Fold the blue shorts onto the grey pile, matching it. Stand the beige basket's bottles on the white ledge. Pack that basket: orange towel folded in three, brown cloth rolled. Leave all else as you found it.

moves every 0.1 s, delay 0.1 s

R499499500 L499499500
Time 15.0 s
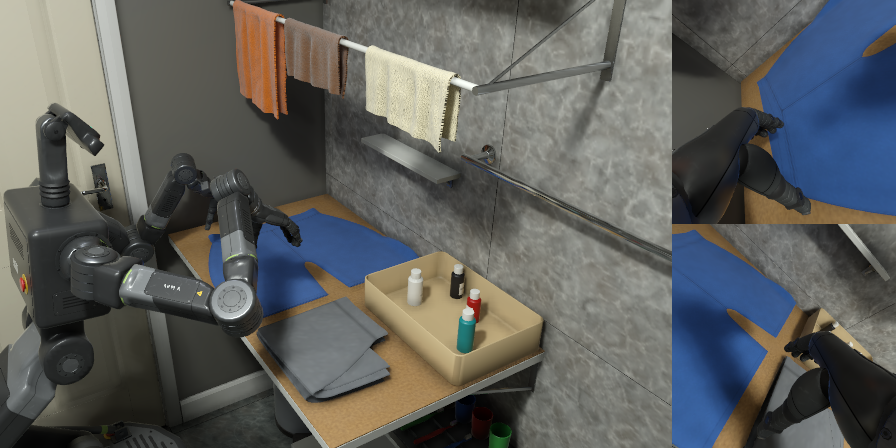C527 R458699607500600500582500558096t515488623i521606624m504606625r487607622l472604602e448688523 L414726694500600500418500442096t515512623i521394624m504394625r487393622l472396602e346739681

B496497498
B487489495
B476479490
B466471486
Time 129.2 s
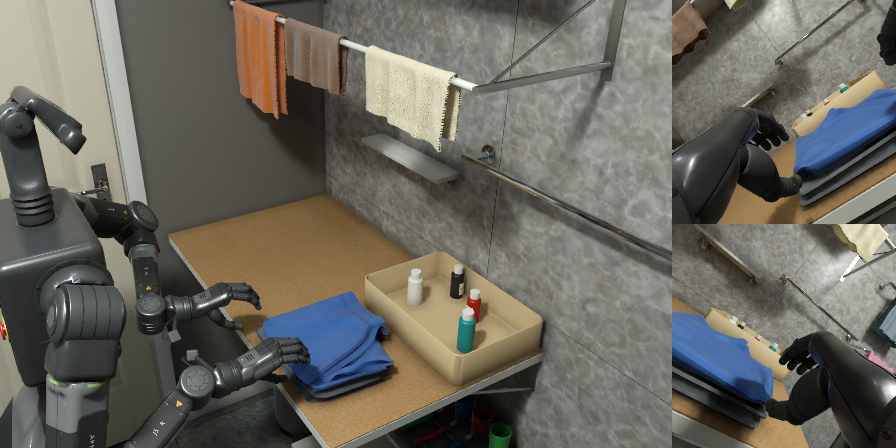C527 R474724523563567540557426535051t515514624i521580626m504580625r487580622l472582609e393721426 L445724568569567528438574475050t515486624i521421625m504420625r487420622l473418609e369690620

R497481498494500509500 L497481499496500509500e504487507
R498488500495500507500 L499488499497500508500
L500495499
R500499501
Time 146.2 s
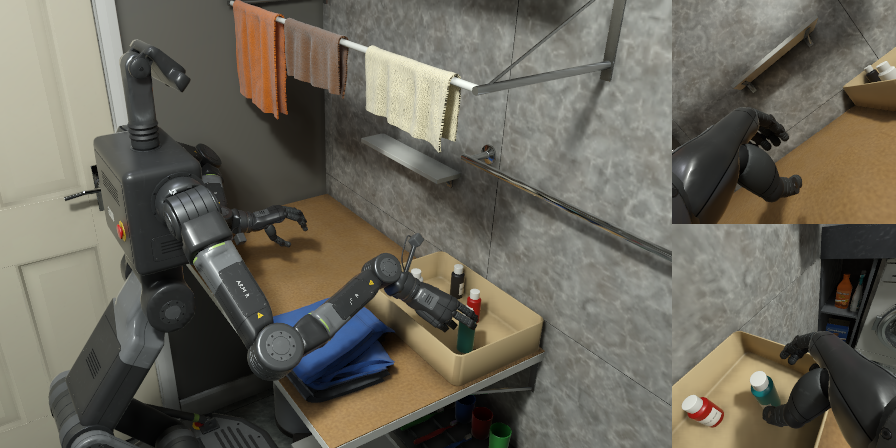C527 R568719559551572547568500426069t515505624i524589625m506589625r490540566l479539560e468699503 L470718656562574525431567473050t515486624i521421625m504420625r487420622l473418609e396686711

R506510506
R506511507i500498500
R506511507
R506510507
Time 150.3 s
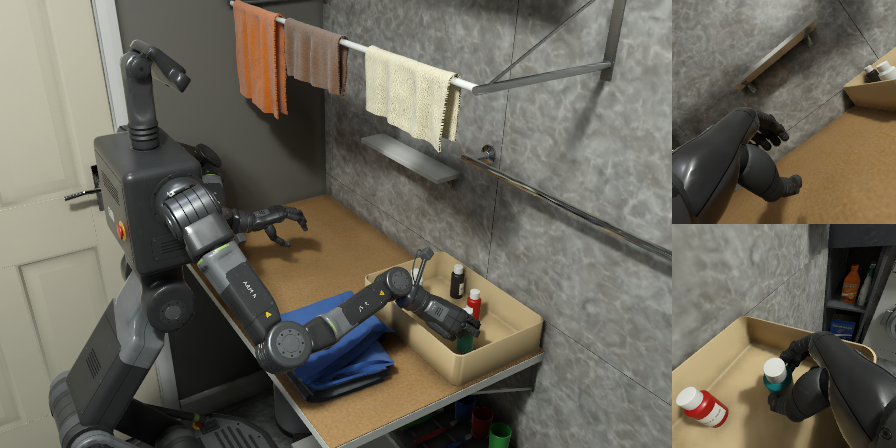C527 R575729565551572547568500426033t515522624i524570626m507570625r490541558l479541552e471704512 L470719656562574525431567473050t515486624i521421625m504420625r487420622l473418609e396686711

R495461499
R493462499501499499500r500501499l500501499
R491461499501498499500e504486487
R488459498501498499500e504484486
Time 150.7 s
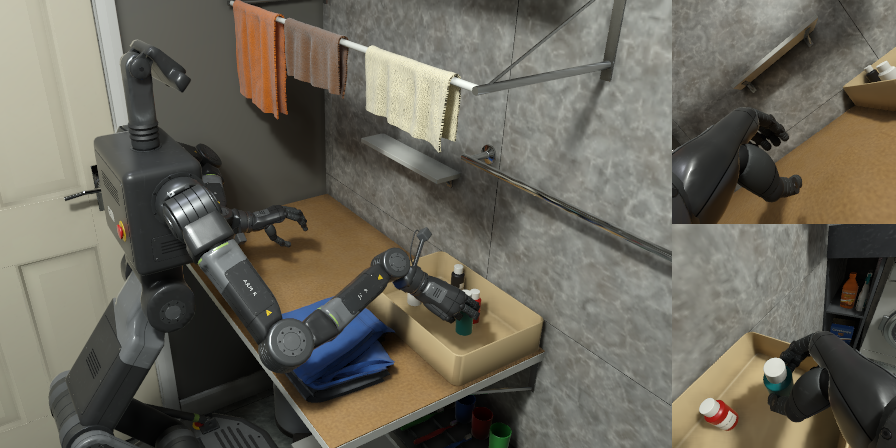C527 R573716565552571548568500427033t515522624i524570626m507570625r490542557l478542551e473701510 L470719656562574525431567473050t515486624i521421625m504420625r487420622l473418609e396686711

R487461501r500501499e504486489
R488464503501498499500
R490468506501498499500
R492472509501498499500
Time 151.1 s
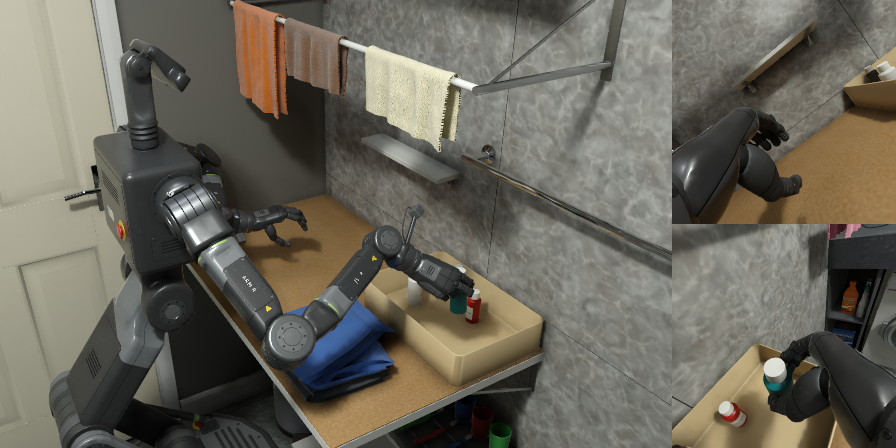C527 R568701565551570550570500429033t515522624i524570626m507570625r490543556l478542551e475696505 L470718656562574525431567473050t515486624i521421625m504420625r487420622l473418609e396686711

R493476513501498499500
R492478518501497499500
R490479523501497499500
R489479528501497498500
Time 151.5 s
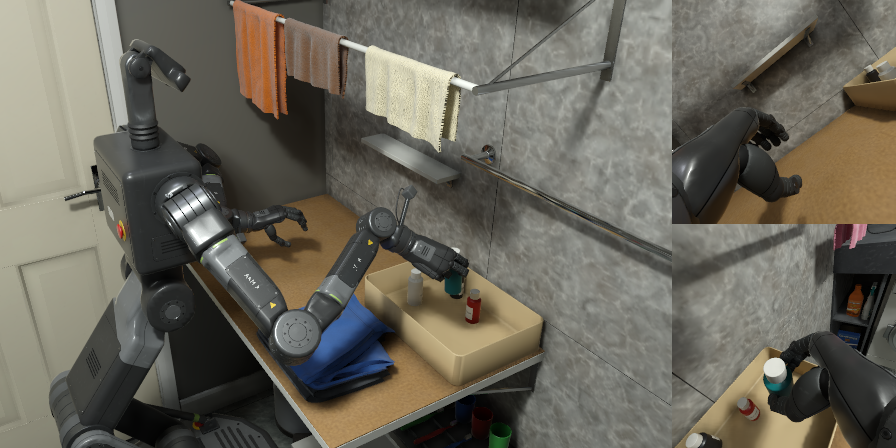C527 R565691571550568553572500431033t515522624i524570626m507570625r490543556l478542551e478694507 L470719656562574525431567473050t515486624i521421625m504420625r487420622l473418609e396686711

R487481533502497499500e514501520
R486481536502497499500e515501523
R484483539501497499500e515502528
R483483542501497499500e515502533
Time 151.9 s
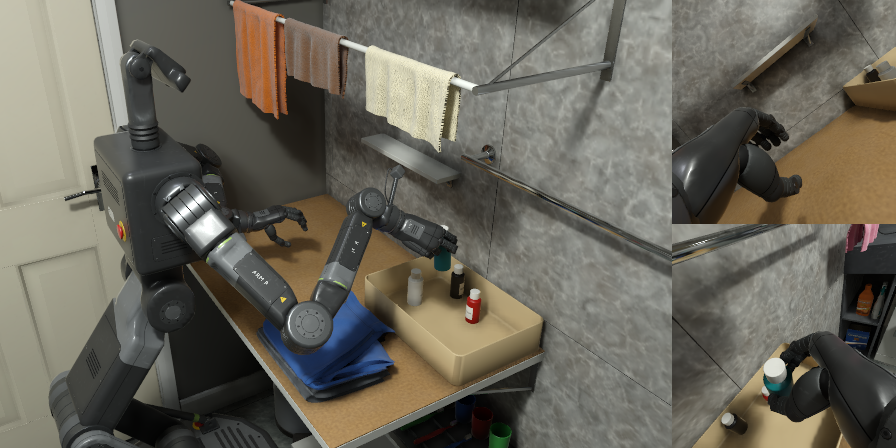C527 R560683585549566556575501434033t515522624i524570626m507570625r490543556l478542551e483695515 L470719656562574525431567473050t515486624i521421625m504420625r487420622l473418609e396686711

R483483545501497499500e514502537
R482483547502497498500e513501540
R481484548502497498500e512499541
R481484548501497499500e512497542
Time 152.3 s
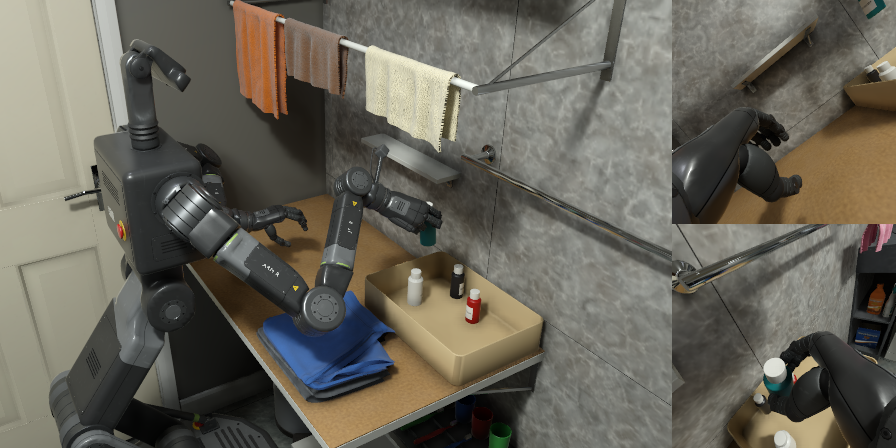C527 R552677603548564560578500437033t515522624i524570626m507570625r490543556l478542551e489695530 L470719656562574525431567473050t515486624i521421625m504420625r487420622l473418609e396686711

R481483547501497499500e510495543
R481484546502497499500e508494542
R481483544502497499500e506492541
R482482542501497499500e504490539
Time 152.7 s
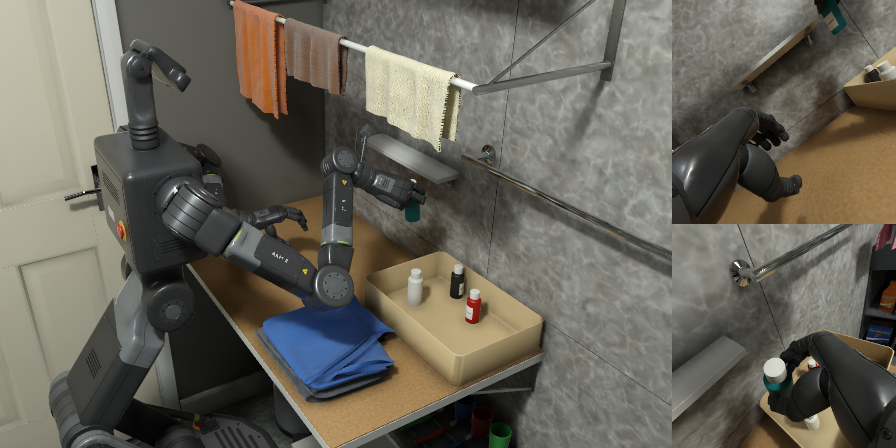C527 R544670625546562563580500440033t515522624i524570626m507570625r490543556l478542551e494693552 L470719656562574525431567473050t515486624i521421625m504420625r487420622l473418609e396686711

R482480540501497499500e503488538
R482480538501497499500e502487537
R480479539501497499500e501486538
R480478539501497499500t503520495m499491497e499483539
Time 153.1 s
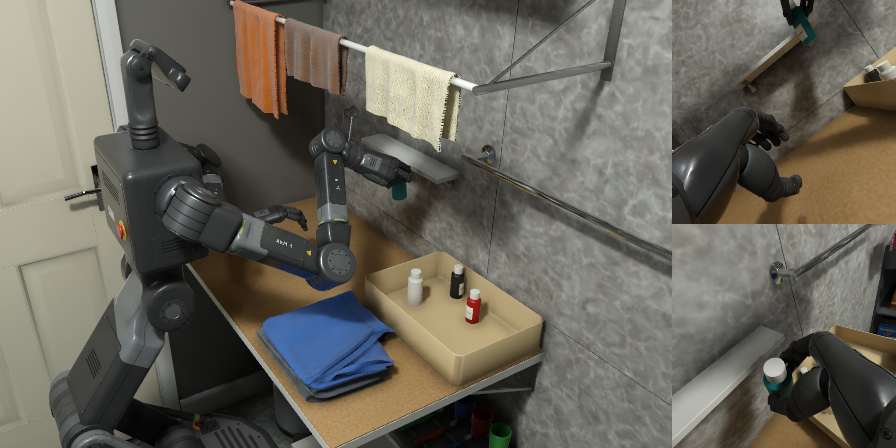C527 R538663640545561565582500443033t515522624i524570626m507570625r490543556l478542551e494689564 L470719656562574525431567473050t515486624i521421625m504420625r487420622l473418609e396686711

R479478539501497499500e497482538
R479477538501497499500e495481537
R481478536501498500500e494481534
R482480534501498500500e493481532
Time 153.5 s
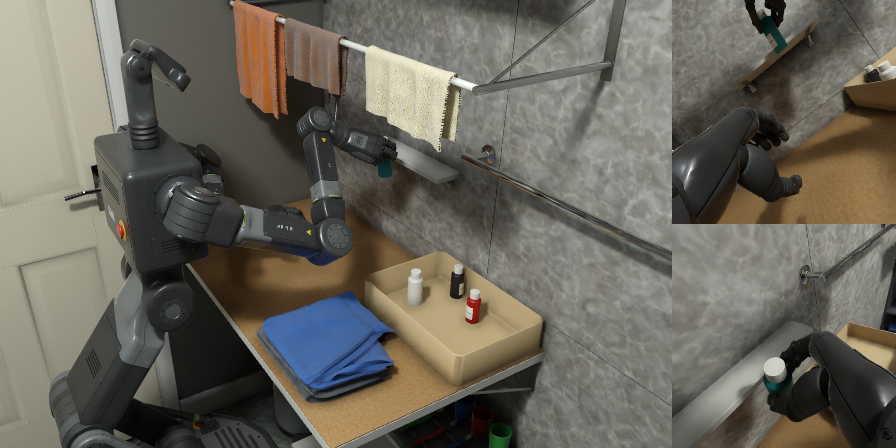C527 R529654657543560567585500447033t516522624i524570626m506570625r490543556l478542551e493682580 L470719657562574525431567473050t515486624i521421625m504420625r487420622l473418609e396686711

R485482531501497499500e493483527
R487483528501497499500e493484523
R491485525502498499500e494485519
R494488522501498500500e497483513
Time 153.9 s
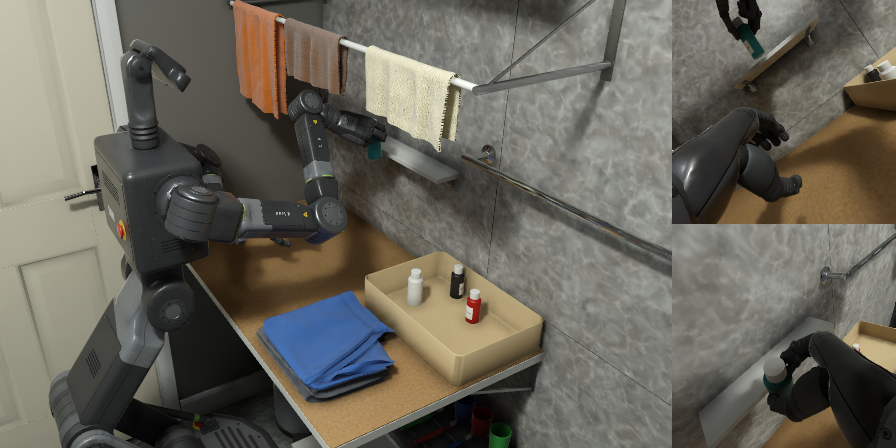C527 R523647670541559569586500450033t516522624i524570626m506570625r490543556l478542551e490674592 L469719657562574525431567473050t515486624i521421625m504420625r487420622l473418609e396686711

R503491522498498501500e503474508
R512491522496499502500e505465507
R522494523495500503500e504461508
R526495524494500504500e500458510
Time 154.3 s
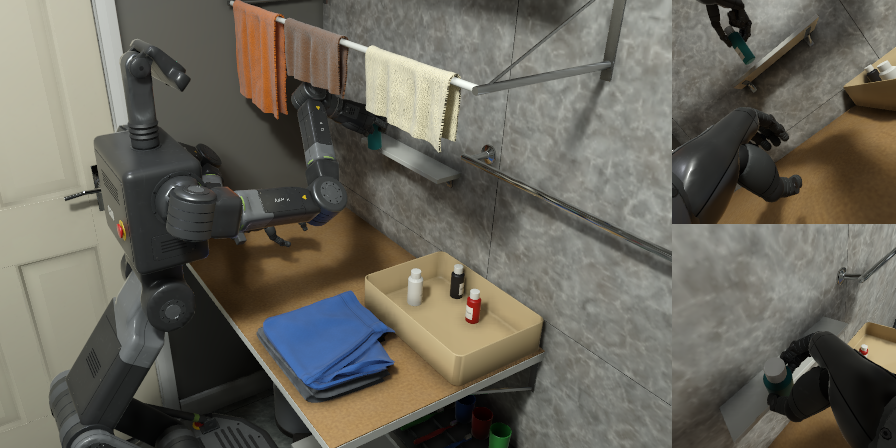C527 R526644680539563568587499451033t516522624i524570626m506570625r490543556l478542551e490664597 L469719657562574525431567473050t515486624i521421625m504420625r487420622l473418609e396686711

R529499523493499505500e496459512
R527501520493499505500e492460513
R517501510495500503500e493475509
Re497490504
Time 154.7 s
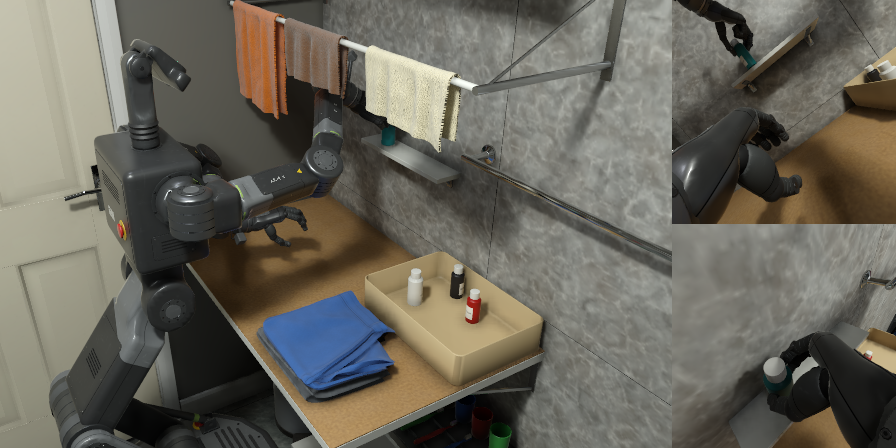C527 R537645690534572561587500451033t516522624i524570626m506570625r490543556l478542551e489647601 L469719657562574525431567473050t515486624i521421625m504420625r487420622l473418609e396686711

Rt501520495
R500498497
hold
hold
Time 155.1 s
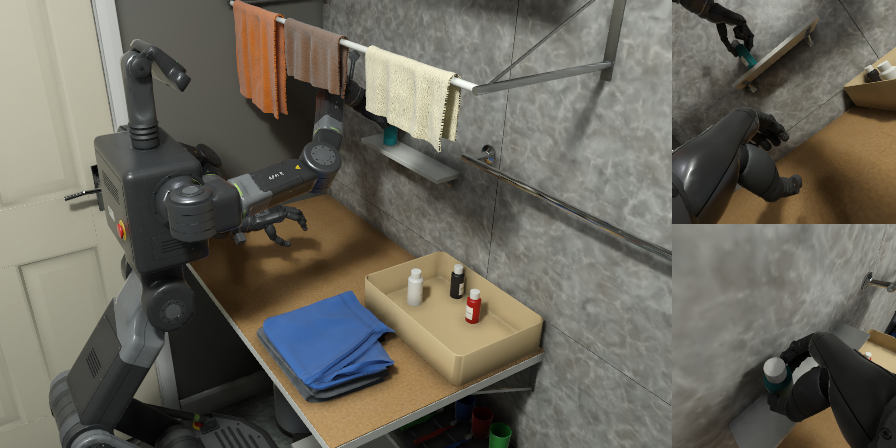C527 R537645690534572561587500451033t516522624i524570626m506570625r490543556l478542551e488645602 L469719656562574525431567473050t515486624i521421625m504420625r487420622l473418609e396686711

hold
R500498497
hold
hold
hold
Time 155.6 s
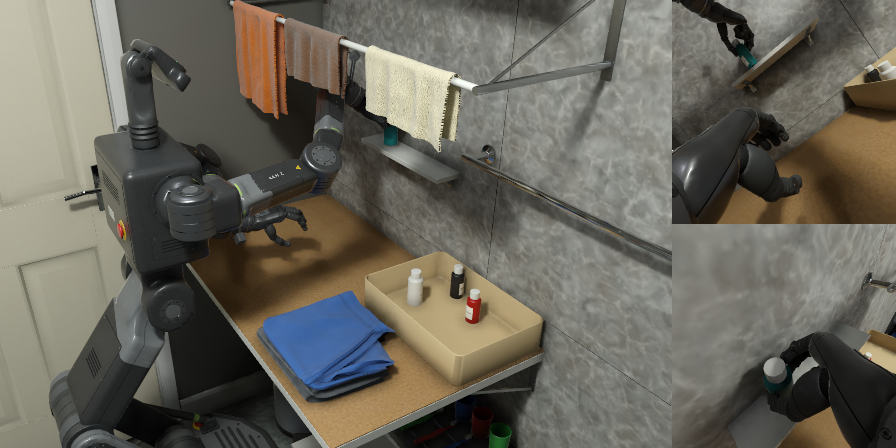C527 R537645690534572561587500451033t516522624i524570626m506570625r490543556l478542551e488645602 L469719657562574525431567473050t515486624i521421625m504420625r487420622l473418609e396686711

R499500498
R499502498e502499497
R499504498e503497497
R500504498e503497496
R499503498e502499497
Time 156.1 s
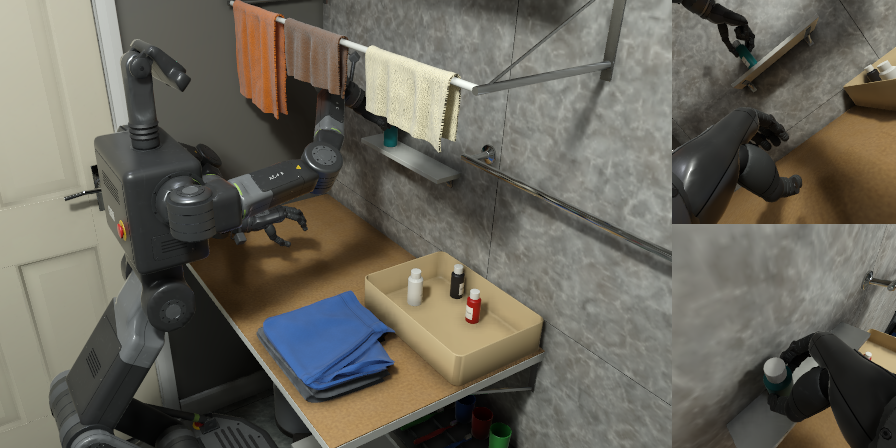C527 R537647690534572560587500451033t516522624i524570626m506570625r490543556l478542551e489644601 L469719657562574525431567473050t515486624i521421625m504420625r487420622l473418609e396686711

R499504498e502499497
hold
Rt499520495
hold
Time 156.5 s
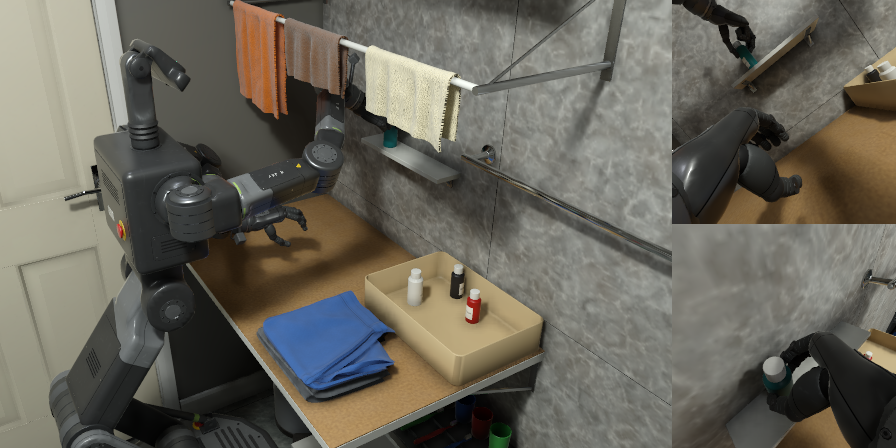C527 R537647689534571561587500451033t517522624i524570626m506570625r490543556l478542551e490643600 L469719656562574525431567473050t515486624i521421625m504420625r487420622l473418609e396686711

hold
R500501499t499510498i499494499m500496499
R500499499t501500500i500500501m500499500e500495500
Rt500499500i500501500m500501500e500495500
R500499499t500499500i500502500m500502500
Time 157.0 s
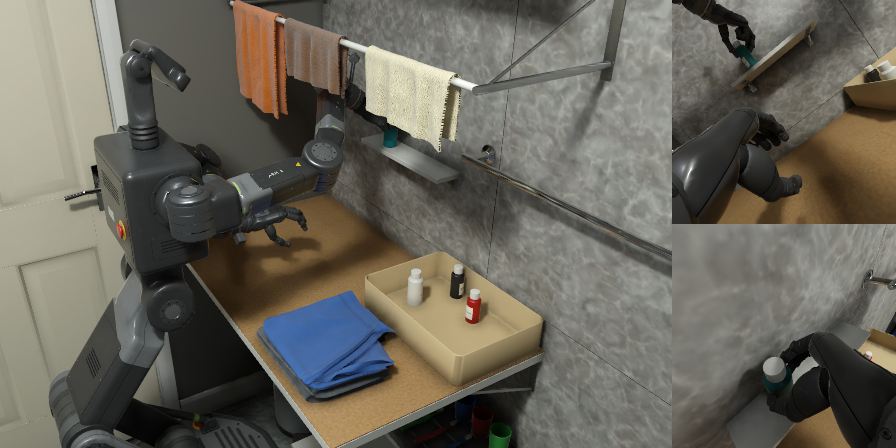C527 R537647689534572560587500451036t517520624i524571626m506570625r490543556l478542551e490642600 L469719657562574525431567473050t515486624i521421625m504420625r487420622l473418609e396686711

Rt500499500i500502499m500503500
Rt500498500i500503500m500503500
Rt499491500i500509500m500508500r500500503l501498502
R499498498t499487500i500514500m500513500r500499503l500499503
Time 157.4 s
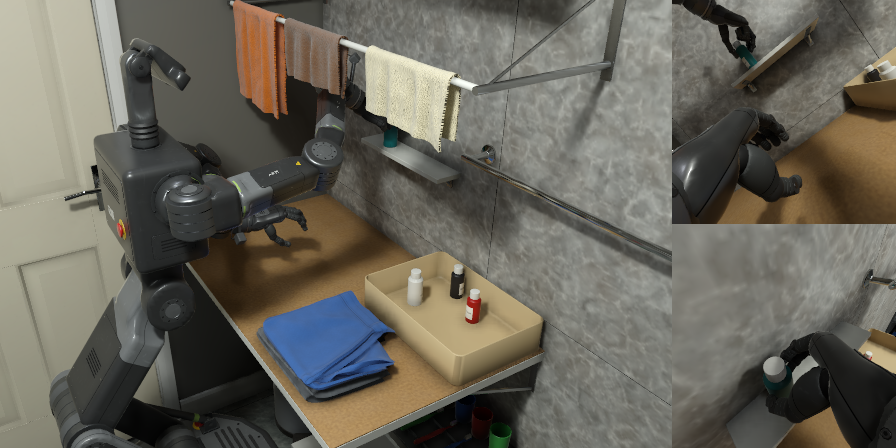C527 R537647690534572560587500451040t517518624i524574626m506574625r490543556l478542551e490642600 L469719657562574525431567473050t515486624i521421625m504420625r487420622l473418609e396686711

Rt499489500m500512500r500498507l501498506
Rt499494500r500499504l500499504
hold
Rr500500502l500500502
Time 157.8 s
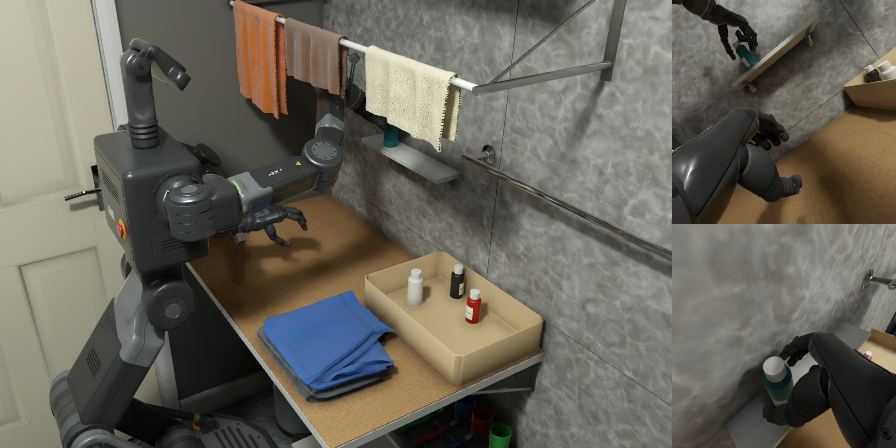C527 R537647690534572561587500451066t515506624i524587626m506587625r490541562l478540557e490642600 L469719657562574525431567473050t515486624i521421625m504420625r487420622l473418609e396686711

R500498498
hold
Rr500500502l500500501
R499499498l500500501
hold
R496498493501500500500r500499501
R491497483502500499500l501499501
R487497475503500498500
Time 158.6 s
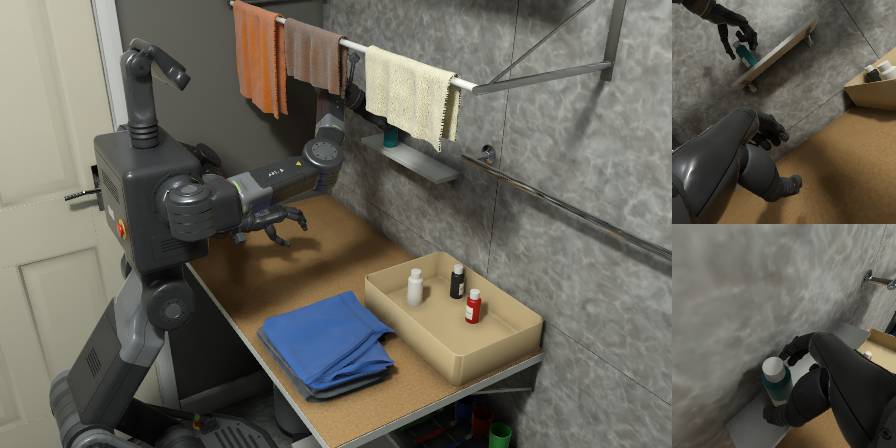C527 R537647689534572561587500451066t515506624i524587626m506587625r490541565l478540559e490642599 L469719657562574525431567473050t515486624i521421625m504420625r487420622l473418609e396686711

R485499472504500498500
R483499472505500498500e515513475
R482501471505500497500e514512475
R483502471505500497500e513513473
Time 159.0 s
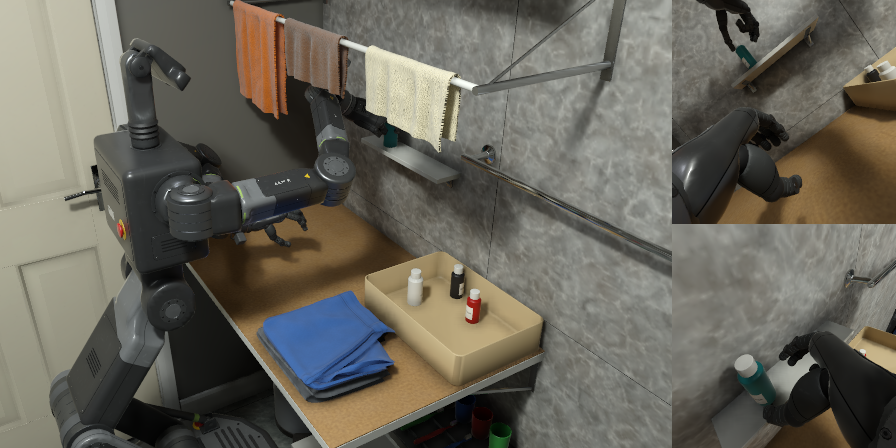C527 R531646679536567565587500451066t515506624i524587626m506587625r490540566l479539560e497648589 L469719656562574525431567473050t515486624i521421625m504420625r487420622l473418609e396686711

R486503472506500497500
R491503473504501498500
R496507474
R499510474500501500500
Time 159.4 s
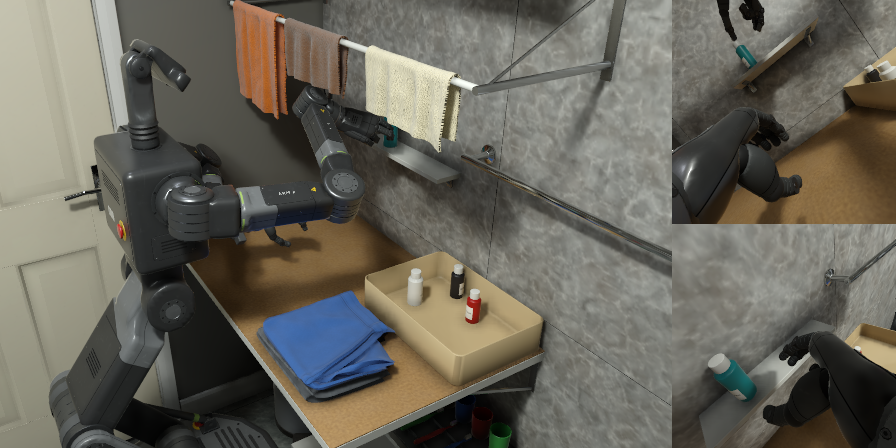C527 R526647666540560569587500450066t515506624i524587626m506587625r490540566l479539560e502654577 L469719656562574525431567473050t515486624i521421625m504420625r487420622l473418609e396686711

R502514473499502501500
R504517472e505511476
R505521471499502501500e505512472
R506524471
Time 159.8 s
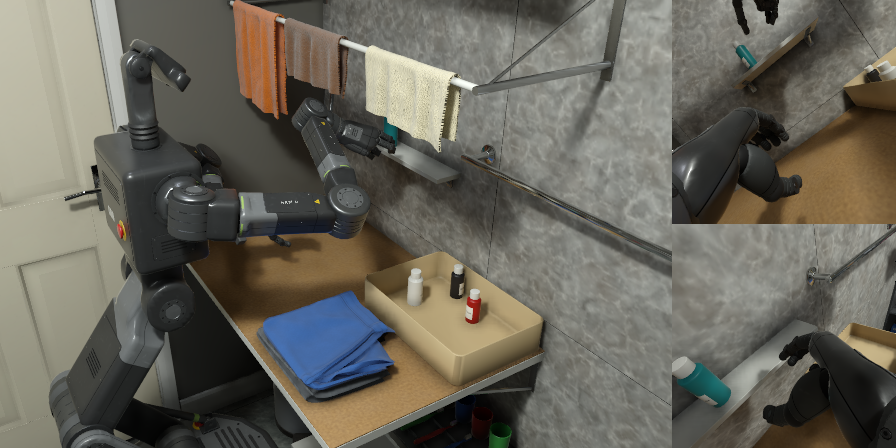C527 R527653657540561568586500449066t515506624i524587626m506587625r490540566l479539560e504658569 L469719657562574525431567473050t515486624i521421625m504420625r487420622l473418609e396686711

R507527470499502500500
R508530470499502500500
R508531471499502501500
R508533471e497515466
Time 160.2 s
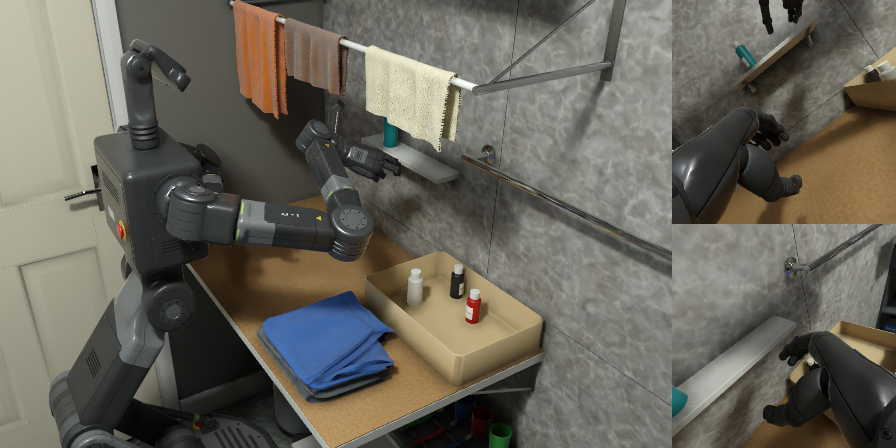C527 R530664645542562566584500446066t515506624i524587626m506587625r490540566l479539560e505665557 L470719656562574525431567473050t515486624i521421625m504420625r487420622l473418609e396686711

R508532471499501501500e496512466
R507532472499502501500e495512468
R507529474499502500500
R506528476499502500500
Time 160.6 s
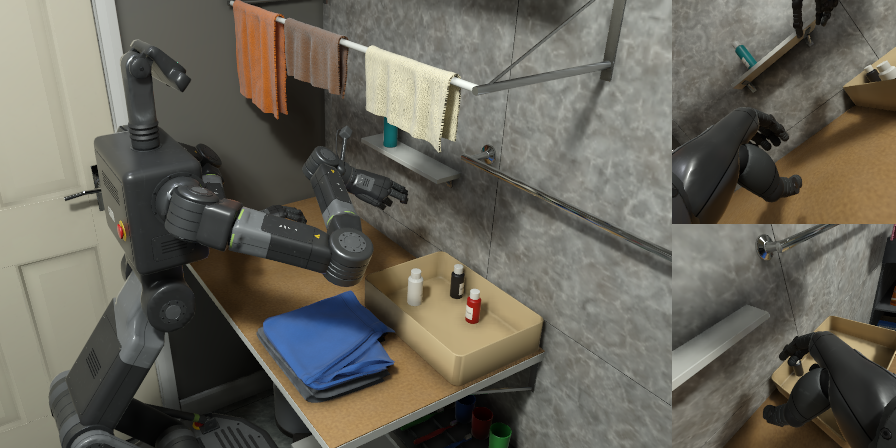C527 R534678633542564564583500445066t515506624i524587626m506587625r490540566l479539560e503671542 L470719656562574525431567473050t515486624i521421625m504420625r487420622l473418609e396686711

R506527477498502501500
R505526478498502502500
R505525480498502502500
R505525481498502502500e493504482
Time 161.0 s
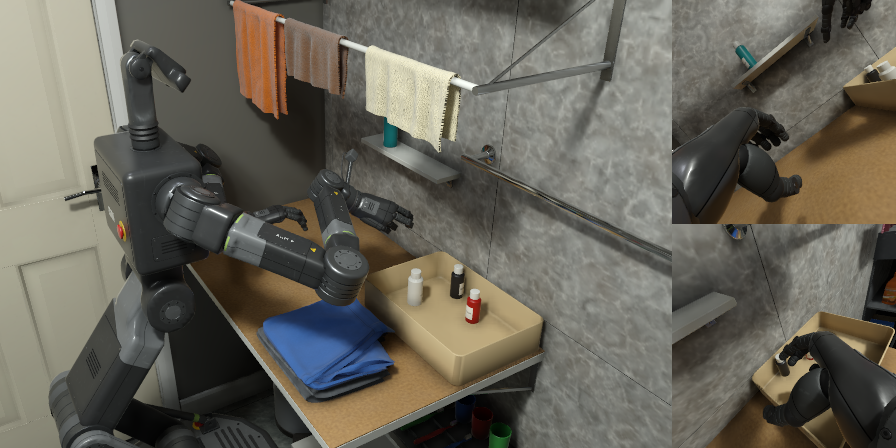C527 R537690623543565562582500442066t515506624i524587626m506587625r490540566l479539560e500676532 L470719656562574525431567473050t515486624i521421625m504420625r487420622l473418609e396686711

R505525482498502501500e494502484
R505525482498503501500e494502485
R504525482498502501500
R504524484498502501500
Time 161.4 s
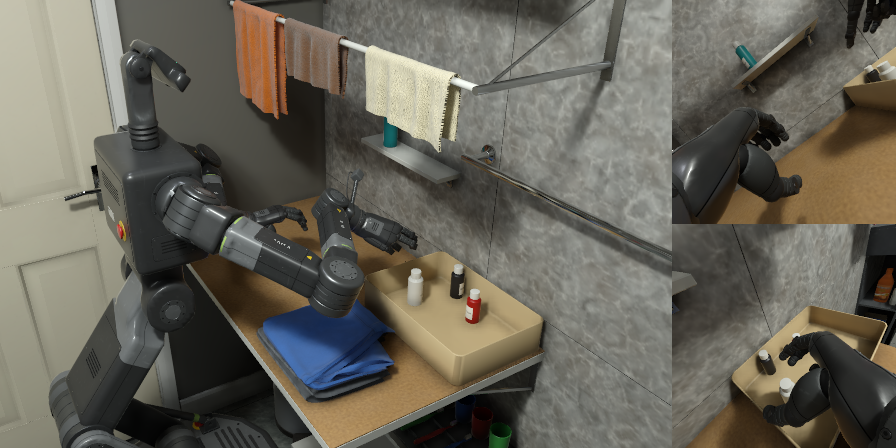C527 R539703614544568558580500439066t515506624i524587626m506587625r490540566l479539560e497678523 L470719656562574525431567473050t515486624i521421625m504420625r487420622l473418609e396686711

R504524485498502502500
R504524486498502502500
R504523486498502501500
R503518489498502501500
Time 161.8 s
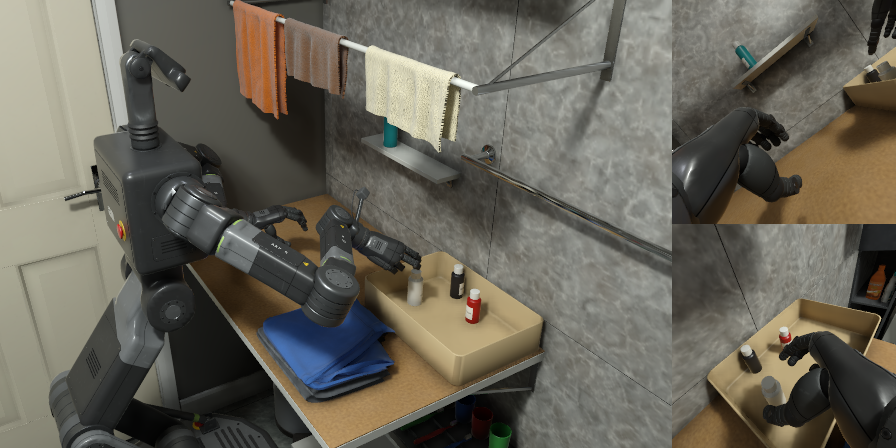C527 R541712609544571556578501438066t515506624i524587626m506587625r490540566l479539560e495679520 L470719656562574525431567473050t515486624i521421625m504420625r487420622l473418609e396686711

R501508494
hold
hold
R499499501
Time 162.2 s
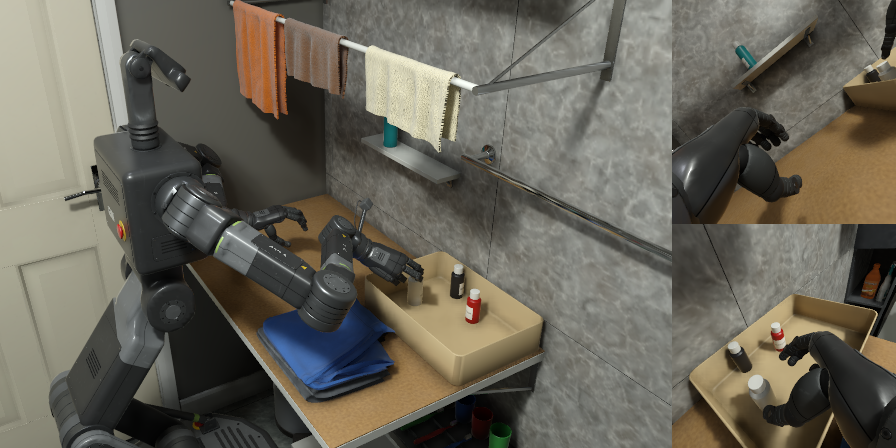C527 R542717606544572554577500436066t515506624i524587626m506587625r490540566l479539560e494680518 L470719656562574525431567473050t515486624i521421625m504420625r487420622l473418609e396686711

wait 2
R499499501
R499499503
hold
R499499501
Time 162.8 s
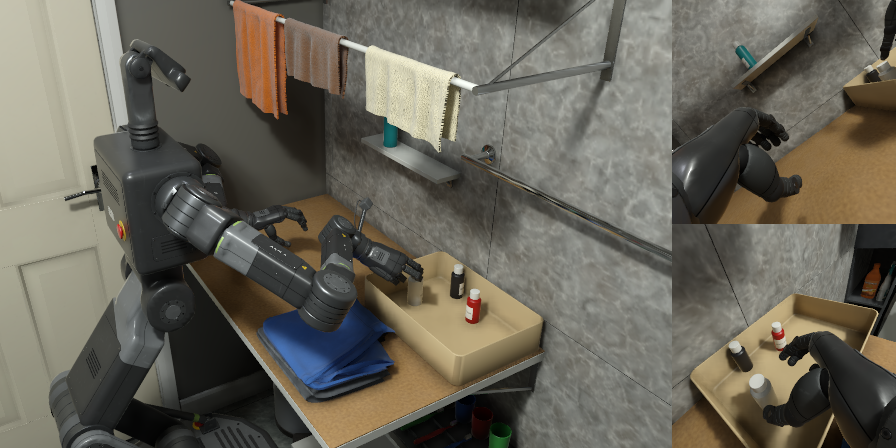C527 R542717606544572554577500436066t515506624i524587626m506587625r490540566l479539560e494681519 L470719656562574525431567473050t515486624i521421625m504420625r487420622l473418609e396686711

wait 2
R501502501
R502506503
R504510505e501502505
R505512506e502503506
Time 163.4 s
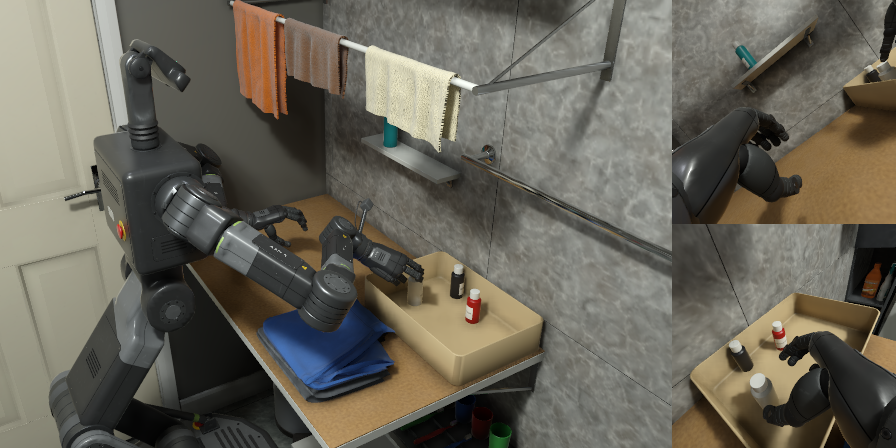C527 R543718607544572554577500436066t515506624i524587626m506587625r490540566l479539560e494681520 L470719656562574525431567473050t515486624i521421625m504420625r487420622l473418609e396686711

R507514507e501505508
R508516509
R508516509
R507517510
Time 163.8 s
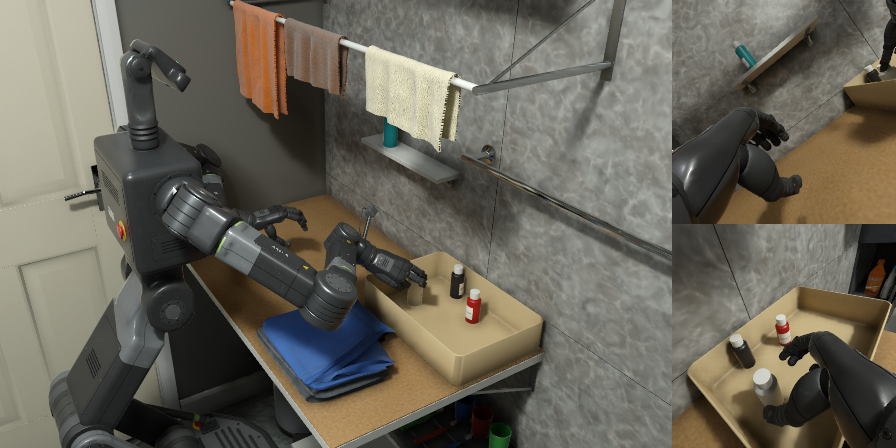C527 R546724610544572554577500436066t515506624i524587626m506587625r490540566l479539560e494683523 L470718656562574525431567473050t515486624i521421625m504420625r487420622l473418609e396686711

R507514509
R506512508
R505509507
R503507506
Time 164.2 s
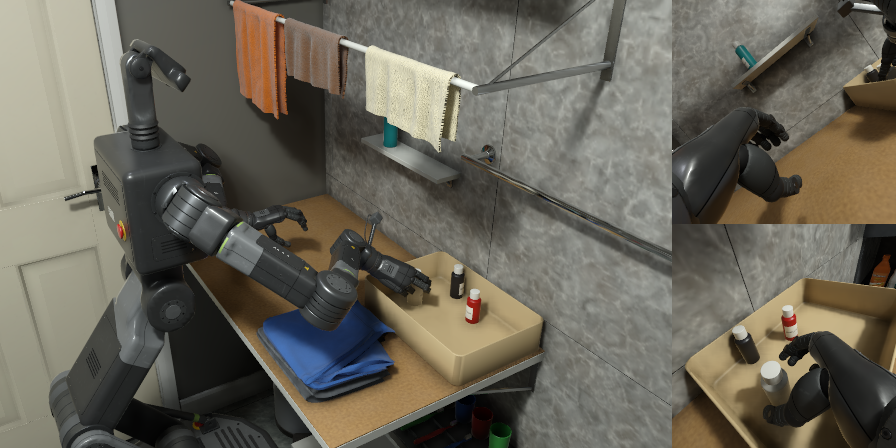C527 R550732614544572554577500436066t515506624i524587626m506587625r490540566l479539560e494687529 L470719656562574525431567473050t515486624i521421625m504420625r487420622l473418609e396686711

R502503503
hold
R499499500
hold
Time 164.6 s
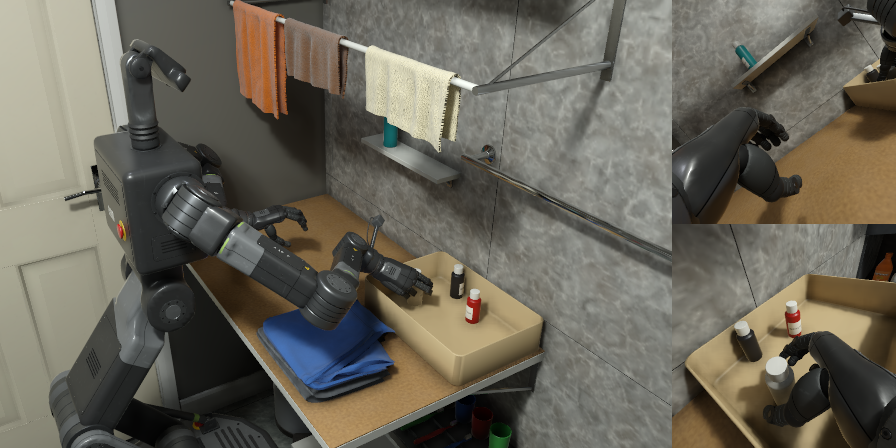C527 R551733615544572554577500436066t515506624i524587626m506587625r490540566l479539560e494688530 L470719656562574525431567473050t515486624i521421625m504420625r487420622l473418609e396686711

hold
Rt500505500i500496500m500495501
hold
Ri500496500m500495500
Rt500504500i500496500m500495500
Rt500504500i500495500m500495500
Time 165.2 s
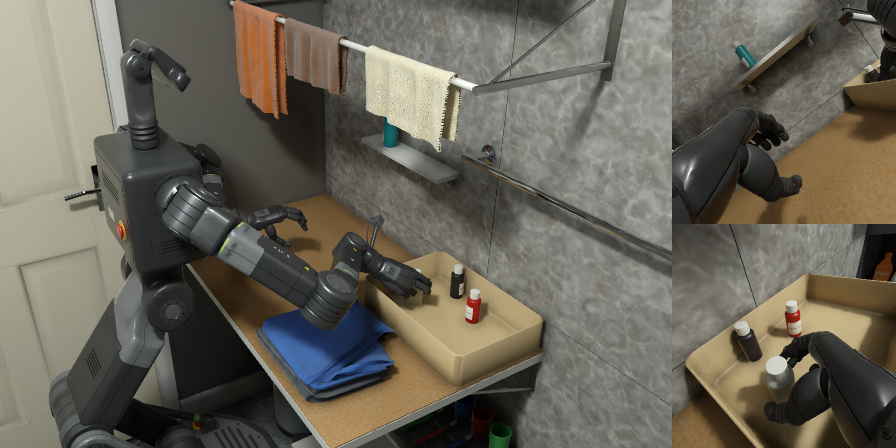C527 R550733615544572554577500436057t515511624i524583626m506582625r490540566l479539560e494688530 L470719656562574525431567473050t515486624i521421625m504420625r487420622l473418609e396686711

Rt500504500i500495500m500495500
Rt500504500i500495500m500495500
Rt500504500i500495500m500495500
Rt500504500i500494500m500495500
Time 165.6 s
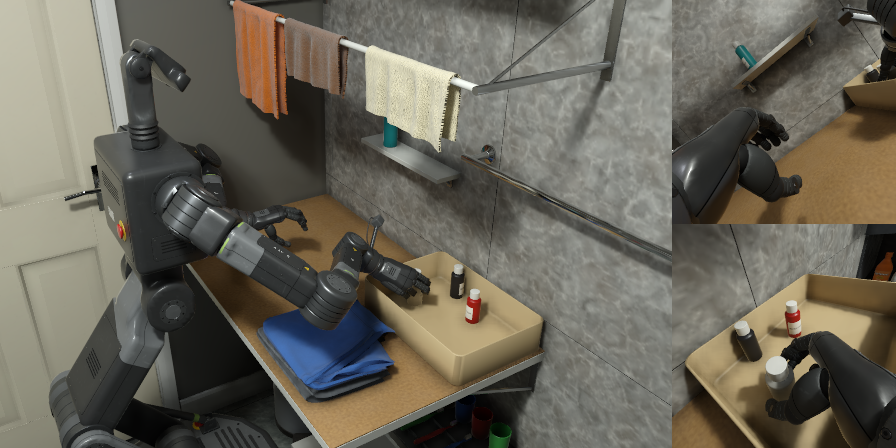C527 R550733615544572554577500436047t515515624i524577626m506576625r490540566l479539560e494688530 L470719656562574525431567473050t515486624i521421625m504420625r487420622l473418609e396686711

Rt500504500i500494500m500495500
Rt500504500i500494500m500494500
Rt500505500i500494500m500497500
Rt499500500i500494500m500500499
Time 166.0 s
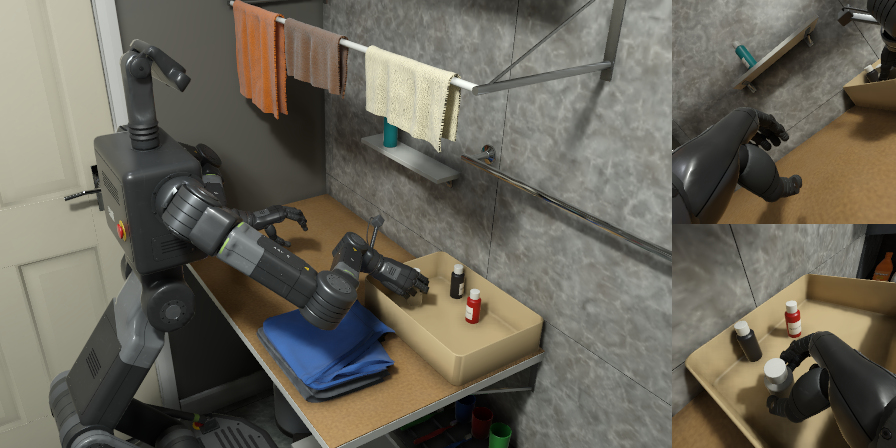C527 R551733615544572554577500436037t515519625i524570626m506571626r490540566l479539560e494688530 L470719656562574525431567473050t515486624i521421625m504420625r487420622l473418609e396686711

Rt500504499i500498499m500497498
Rt501512498i499495499m500493498r500501498l500501498
Rt502520496i499493498m500490498r500500497l500500497
Rt501516497i499493498m500493498l501500497
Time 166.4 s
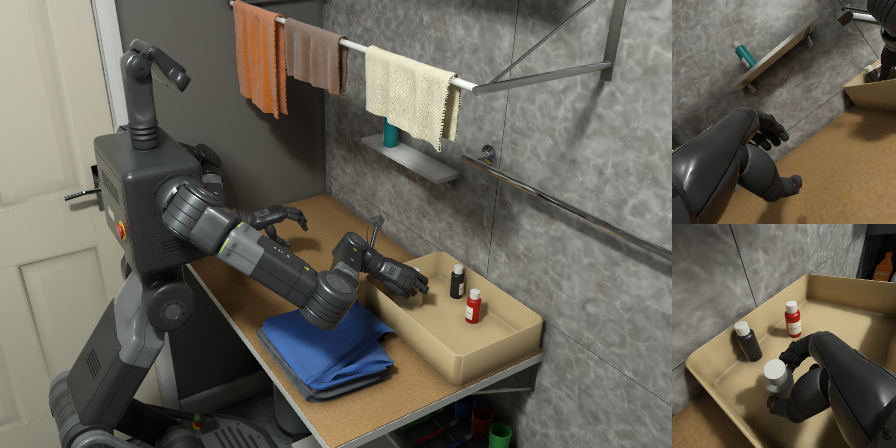C527 R550733615544572554577500436035t515519624i524568626m506570625r490540565l479539559e494688530 L470719656562574525431567473050t515486624i521421625m504420625r487420622l473418609e396686711

Ri499492498m500492498r500500497l501500497
Rt501515497m500491497r500500497
Rt501516497l500500498
Rr500500497l500500498
Rt501517496i499492498l500500498
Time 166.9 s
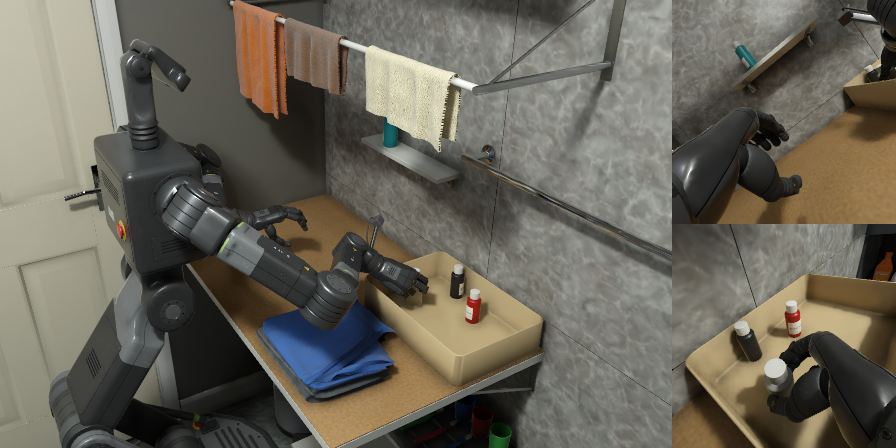C527 R550733615544572554577500436034t515520624i524568626m506569625r491540560l479539554e494688530 L470719656562574525431567473050t515486624i521421625m504420625r487420622l473418609e396686711

Rr499500497l500501498
Rt501518496i499491498m500491497r499501498l500501498
hold
R499496500t501519496m500490497r500501499l500501499
R498485499r500501499l500501499e504492497
R498472499
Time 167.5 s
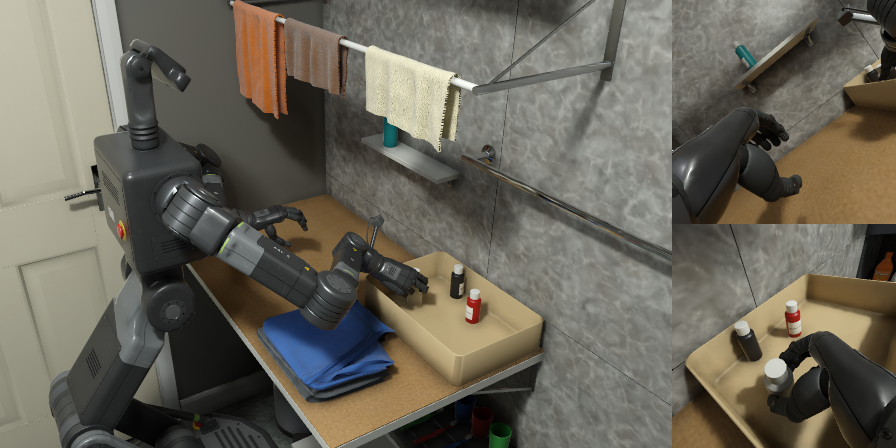C527 R550733615544572554577500436033t515520624i524568626m506569625r490541557l479541552e494688530 L470719656562574525431567473050t515486624i521421625m504420625r487420622l473418609e396686711

R496465498500499499500t502520495i498490497r500501499l500501499
R494464498m499489496r500502499
R491464498501499499500t502521495
R489463499502499499500e504486493
